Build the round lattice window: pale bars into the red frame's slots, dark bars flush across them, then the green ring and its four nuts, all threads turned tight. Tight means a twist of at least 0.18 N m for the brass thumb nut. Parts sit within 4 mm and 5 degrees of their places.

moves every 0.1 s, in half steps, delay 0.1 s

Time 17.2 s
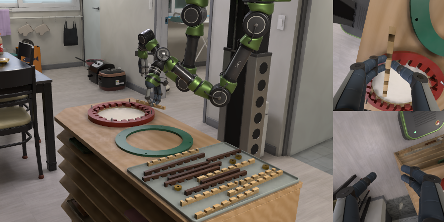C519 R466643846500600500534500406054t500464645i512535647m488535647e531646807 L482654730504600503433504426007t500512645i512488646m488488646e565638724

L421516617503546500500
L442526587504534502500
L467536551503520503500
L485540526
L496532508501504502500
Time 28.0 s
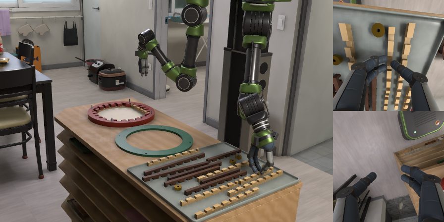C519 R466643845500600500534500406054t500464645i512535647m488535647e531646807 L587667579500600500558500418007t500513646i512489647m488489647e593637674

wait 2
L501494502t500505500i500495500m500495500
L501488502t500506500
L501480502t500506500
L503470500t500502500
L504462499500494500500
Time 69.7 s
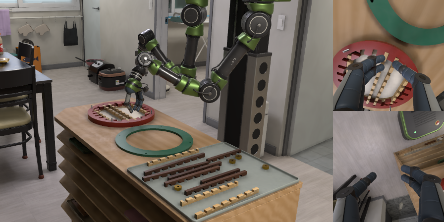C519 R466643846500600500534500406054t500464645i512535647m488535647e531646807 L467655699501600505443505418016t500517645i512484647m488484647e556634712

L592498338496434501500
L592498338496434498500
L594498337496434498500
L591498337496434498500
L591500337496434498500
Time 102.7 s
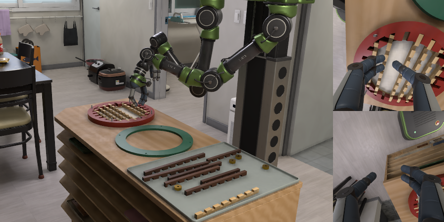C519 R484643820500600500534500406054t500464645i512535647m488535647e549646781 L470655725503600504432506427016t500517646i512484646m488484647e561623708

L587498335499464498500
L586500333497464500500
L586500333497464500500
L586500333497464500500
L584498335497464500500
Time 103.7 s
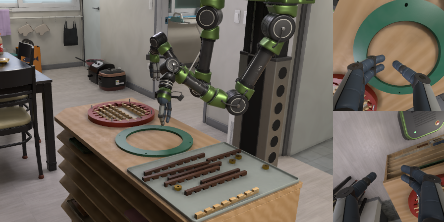C519 R484643820500600500534500406054t500464645i512535647m488535647e549646781 L504655656501600504478504403016t500518646i512484646m488484647e583639683

L584498335497466500500
L584498335497466500500
L584500335497464500500
L585500336497464500500
L585498336497464500500
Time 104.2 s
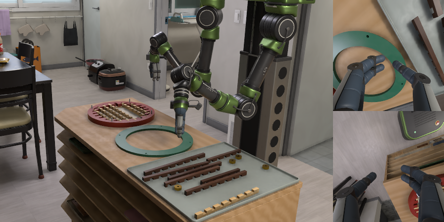C519 R484643820500600500534500406054t500464645i512535647m488535647e549646781 L519655626500600503499503400016t500518646i512484646m488484647e588639673

L585498336497464500500
L582498336497464500500
L582498336497466500500
L582498336496466498500
L584498338496466498500
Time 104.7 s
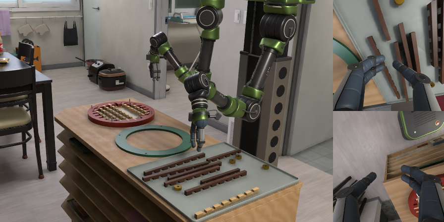C519 R484643820500600500534500406054t500464645i512535647m488535647e549646781 L536655590499600502526503403016t500518646i512484646m488484647e589636659

L584498338496464498500
L584498338497464500500
L582498336497464500500
L582500339497466500500
L579504344497466500500
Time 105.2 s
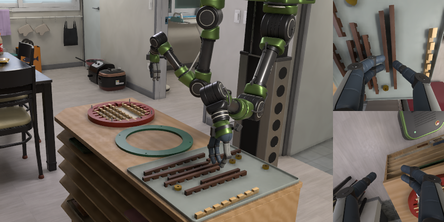C519 R484643819500600500534500406054t500464645i512535647m488535647e549646781 L552655557500600501549501413016t500518646i512484646m488484647e589626640

L566512370497472500500
L552520403497478500500
L530522442
L516516472
L504508492497498500500
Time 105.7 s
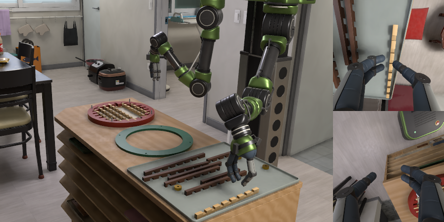C519 R484643819500600500534500406054t500464645i512535647m488535647e549646781 L562659537500600501560501420016t500518646i512484646m488484647e590617628

hold
hold
L500500503
L501500502
hold
hold
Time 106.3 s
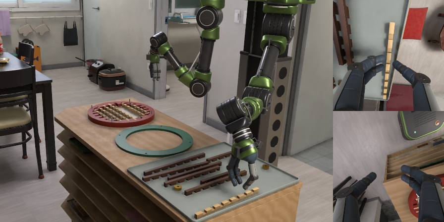C519 R484643819500600500534500406054t500464645i512535647m488535647e549646781 L562659537500600500561500421016t500518646i512484646m488484647e590617628

hold
hold
hold
L500498503
L498498504
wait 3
L488500492
L473504480
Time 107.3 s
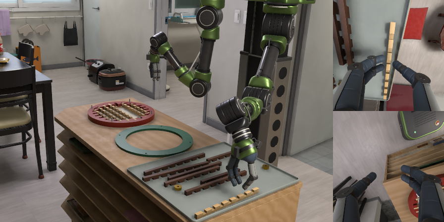C519 R484643819500600500534500406054t500464645i512535647m488535647e549646781 L562659537500600500561500421016t500518646i512484646m488484647e589616628

L463512471
L460520471
L472518479
L485510489
hold
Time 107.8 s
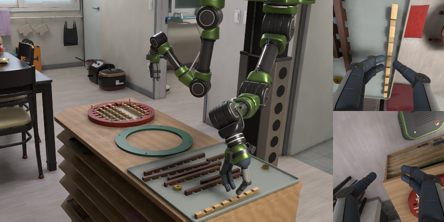C519 R484643819500600500534500406054t500464645i512535647m488535647e549646781 L555662532500600500561500421016t500518646i512484646m488484647e585609623

L500500500
hold
hold
hold
hold
hold
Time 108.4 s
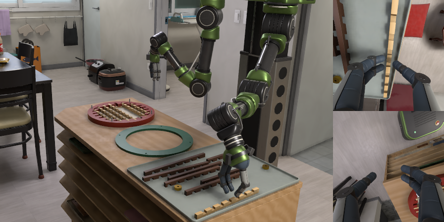C519 R484643819500600500534500406054t500464645i512535647m488535647e549646781 L555663532500600500561500421016t500517646i512484646m488484647e585608622

Lt500498499i500501500m500502499
L503500503t500494498i500504499m500505498
Lt500498500i500501500m500502500
L501502502t500495499i500503499m500504499
L501504502t500499501i500502501m500501501
L502508499t500498499i500502499m500502499
L503510500t500501501i500501501m500500501
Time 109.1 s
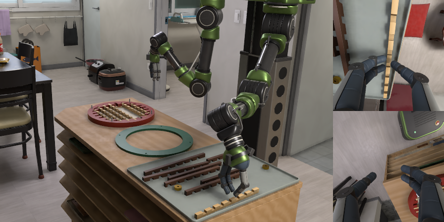C519 R484643819500600500534500406054t500464645i512535647m488535647e549646781 L555664532500600500561500421008t500513645i512487646m488488646e585608622

L503512500
L501514502t500501501
L501514502
L501512502
hold
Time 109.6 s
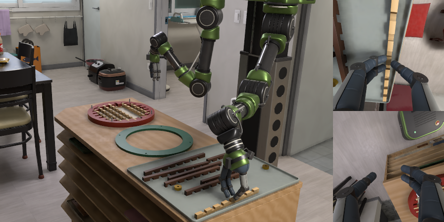C519 R484643819500600500534500406054t500464645i512535647m488535647e549646781 L555667532500600500561500421008t500513646i512488647m488488647e585608622

L500504503
L498500507
L495500509
L495498512
L493498511
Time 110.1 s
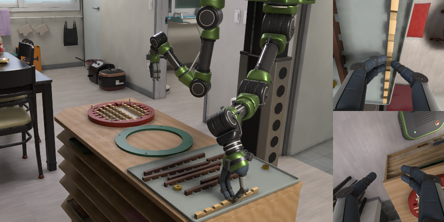C519 R484643819500600500534500406054t500464645i512535647m488535647e549646781 L554667532500600500561500421008t500513646i512488647m488488647e585609623

L495498509
hold
L503500503
Lt500499500
hold
L501498502
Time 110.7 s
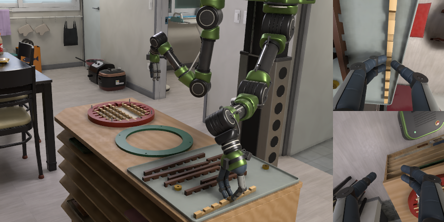C519 R484643819500600500534500406054t500464645i512535647m488535647e549646781 L554668533500600500561500421008t500513646i512488647m488488647e585609623

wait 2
L501494502t500505499i500496499m500496499
L501490502i500495499
L501488502t500505500m500496500
L501486502t500502500i500498500
hold
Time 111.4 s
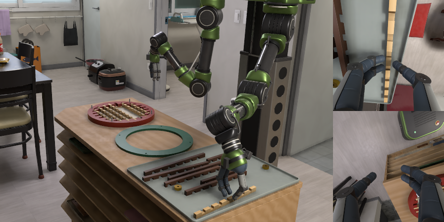C519 R484643819500600500534500406054t500464645i512535647m488535647e549646781 L554666533500600500561500421017t500518645i512483646m488484647e585609623

hold
L501498502500498500500
L503502503500494500500
L503508503
L503512503
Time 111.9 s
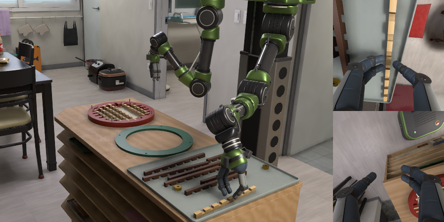C519 R484643819500600500534500406054t500464645i512535647m488535647e549646781 L554666533500600500562500422017t500518645i512483646m488484647e584609623

L501514502
L501512502
hold
L501504502
hold
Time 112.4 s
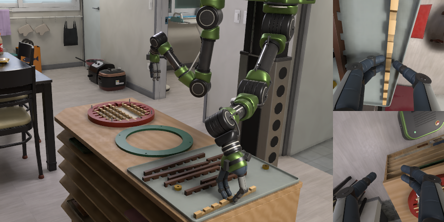C519 R484643819500600500534500406054t500464645i512535647m488535647e549646781 L554669533500600500563500422017t500518645i512483646m488484647e584609623

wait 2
Lt500497500i500503500m500504500
L501500502t500496500i500504500m500505500
Li500504500m500505500
Lt500496501i500504501m500505500
Lt500501500i500504500m500501499
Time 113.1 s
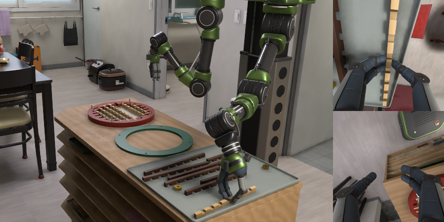C519 R484643819500600500534500406054t500464645i512535647m488535647e549646781 L554669533500600500563500422010t500515645i512487646m488487647e584608623

Li500505500m500500499
L501494502t500496499i500502499m500504499
L501486502t500490497i500504498m500507498
L500468503t500486495i500507497m500510497
L499452506i500508496m500510496
L494440521500504500500i500509496m500511496
